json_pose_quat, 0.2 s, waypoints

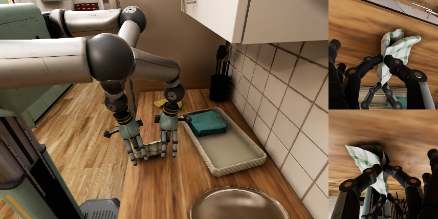R 516 30 995, -21 -4 -98, 21 -98 0, 0, tips 0 -11 146, 23 80 144, 0 6 147, -23 80 144. L 408 5 998, 19 5 -98, -21 98 1, 0, tips 0 10 145, 23 -78 145, 0 -7 147, -23 -77 145. Base. Camera 524 -529 1524, 0 84 -55, 100 -3 -4
{"right": {"position": [0.516, 0.030, 0.995], "rotation": [0.009, 0.989, 0.105, -0.106], "gripper": 0.000, "thumb": [0.000, -0.011, 0.146], "index": [0.023, 0.080, 0.144], "middle": [0.000, 0.006, 0.147], "ring": [-0.023, 0.080, 0.144]}, "left": {"position": [0.408, 0.005, 0.998], "rotation": [0.099, -0.103, 0.990, 0.015], "gripper": 0.000, "thumb": [0.000, 0.010, 0.145], "index": [0.023, -0.078, 0.145], "middle": [0.000, -0.007, 0.147], "ring": [-0.023, -0.077, 0.145]}, "base": [0.000, 0.000, 0.000]}

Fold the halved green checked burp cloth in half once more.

{"right": {"position": [0.518, 0.019, 0.986], "rotation": [0.009, 0.989, 0.102, -0.106], "thumb": [0.000, -0.003, 0.143], "middle": [0.000, -0.005, 0.142], "ring": [-0.023, 0.079, 0.144]}, "left": {"position": [0.410, -0.005, 0.989], "rotation": [0.100, -0.104, 0.990, 0.012], "thumb": [0.000, -0.003, 0.139], "middle": [0.000, 0.014, 0.136], "ring": [-0.023, -0.078, 0.145]}}
